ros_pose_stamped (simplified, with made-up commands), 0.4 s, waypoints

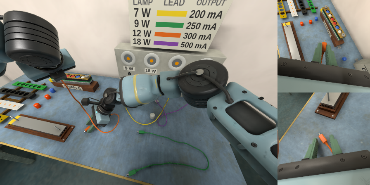R 412 239 17, -32 65 -69, 90 44 0, 33. L 506 306 254, 49 53 -69, 73 -68 0, 12. Base. Head 0 46. Camera 212 0 460, 70 0 -72, 0 -100 0
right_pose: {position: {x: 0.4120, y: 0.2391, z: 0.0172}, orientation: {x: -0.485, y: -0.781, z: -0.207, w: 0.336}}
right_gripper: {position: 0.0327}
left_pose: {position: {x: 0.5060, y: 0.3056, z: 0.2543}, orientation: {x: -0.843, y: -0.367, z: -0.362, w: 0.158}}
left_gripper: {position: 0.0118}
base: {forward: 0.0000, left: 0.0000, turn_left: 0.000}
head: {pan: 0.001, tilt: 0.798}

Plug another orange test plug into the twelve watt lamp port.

right_pose: {position: {x: 0.4121, y: 0.2391, z: 0.0136}, orientation: {x: -0.485, y: -0.781, z: -0.207, w: 0.335}}
right_gripper: {position: 0.0000}
left_pose: {position: {x: 0.5059, y: 0.3055, z: 0.2544}, orientation: {x: -0.843, y: -0.367, z: -0.362, w: 0.158}}
left_gripper: {position: 0.0000}
base: {forward: 0.0000, left: 0.0001, turn_left: 0.000}
